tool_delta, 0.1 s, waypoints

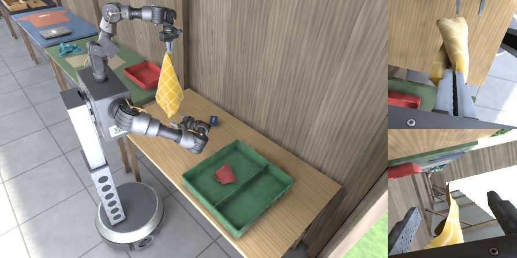R -109 1102 1351, -76 18 62, -63 0 -78, 90. L -141 649 1463, 0 100 0, -73 0 -68, 3. Base. Camera 1252, 1 66 75, 100 -1 0

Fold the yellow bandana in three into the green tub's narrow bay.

R492503562501484499500 L500500500500500499498 B500500500
